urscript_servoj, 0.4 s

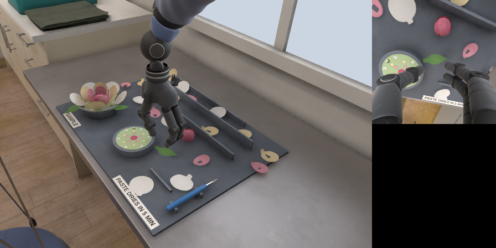R joints 61 75 -102 121 -62 -27 -134, 427 -486 80, -3 -6 -100, -10 -99 6, 46, tips 0 -35 177, 15 33 178, -15 34 178. Torso joints 923. Base. Camera -132 -900 634, 69 41 -60, 53 -85 3
servoj([1.0665, 1.3079, -1.7794, 2.1046, -1.0740, -0.4799, -2.3321])
rq_move(178)
set_thumb([0.000, -0.035, 0.177])
set_index([0.015, 0.033, 0.178])
set_middle([-0.015, 0.034, 0.178])
set_torso([0.923])
set_base([0.000, 0.000, 0.0000])

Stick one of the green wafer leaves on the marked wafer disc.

servoj([1.0982, 1.2888, -1.7745, 2.0229, -1.1904, -0.4075, -1.7808])
rq_move(201)
set_thumb([0.000, -0.028, 0.177])
set_index([0.015, 0.027, 0.178])
set_middle([-0.015, 0.027, 0.178])
set_base([0.000, 0.000, -0.0005])
